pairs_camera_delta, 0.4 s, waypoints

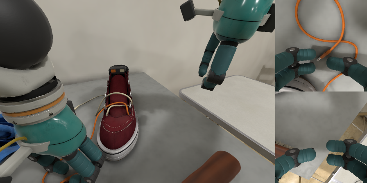R 141 -22 250, -2 75 66, 44 -59 68, 14, tips 0 -16 129, 12 15 130, -12 15 131. L -117 149 219, 0 87 49, -98 -10 18, 14, tips 0 16 129, 12 -15 130, -12 -15 131. Base. Head -12 30. Camera 1058, 0 -86 -50

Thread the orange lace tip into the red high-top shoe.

R: position x=+0 y=-1 z=+0 rotation rx=+0.1 ry=+0.0 rz=+0.0 thumb thumb_x=+0 thumb_y=+1 thumb_z=+0 index index_x=+0 index_y=+0 index_z=+0 middle middle_x=+0 middle_y=+0 middle_z=-1 | L: position x=-4 y=+2 z=-2 rotation rx=+0.0 ry=-42.8 rz=-24.1 grip=+1 thumb thumb_x=+0 thumb_y=+0 thumb_z=+0 index index_x=+0 index_y=+0 index_z=+0 middle middle_x=+0 middle_y=+0 middle_z=+0 | base forward=+0 left=+0 turn_left=+0.0
